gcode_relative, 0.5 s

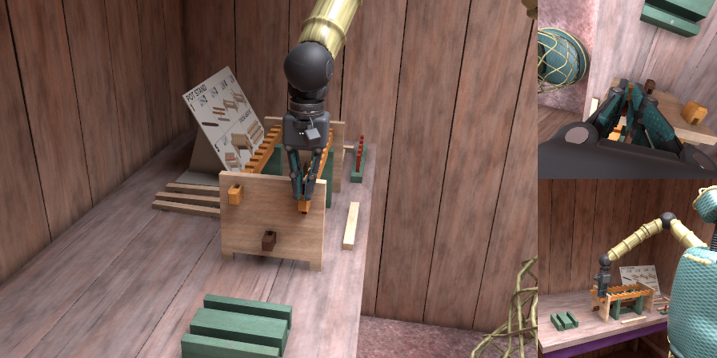R 686 154 207, 1 0 -100, 100 -7 1, 9. Base. Camera 610 1066 621, 14 -91 -40, -99 -16 0

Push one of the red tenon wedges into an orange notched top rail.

G91 G1 X0.0 Y0.0 Z0.0 A0.0 B0.0 C0.0 S30.0
